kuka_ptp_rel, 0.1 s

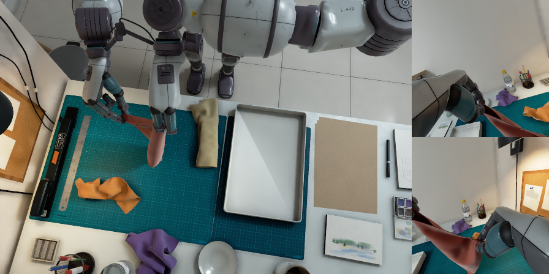R joints 17 24 -6 126 18 -67 64, 645 -195 218, 37 56 -74, 86 -50 6, 0, tips 19 50 153, 24 69 155, 9 56 78. L joints 98 25 -92 116 27 -98 103, 692 -50 341, 32 0 -95, -92 -25 -31, 0, tips 20 -52 151, 30 -70 153, 6 -67 153. Torso joints 529. Base. Camera 924 78 1038, -29 -3 -96, -14 99 1

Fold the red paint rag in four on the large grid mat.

; hold
